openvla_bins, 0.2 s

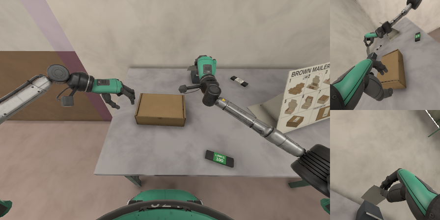R 158 -214 594, 2 -33 94, 2 -94 -33, 0, tips 15 42 124, 23 52 125, 7 53 125, -10 43 56, -22 42 51. L -169 -26 512, 23 55 80, -92 40 -1, 48, tips 15 -15 124, 24 -79 126, 6 -79 125, -10 -40 66, -21 -39 59. Base. Head 0 46. Camera 1320, 0 -63 -78

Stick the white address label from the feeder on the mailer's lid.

97 142 115 128 130 131 0 128 128 128 128 128 128 128 128 128 128 128 128 128 128 128 128 121 147 135 148 116 134 128 128 128 128 128 128 128 128 128 128 128 128 128 128 128 128 128 128 128 128
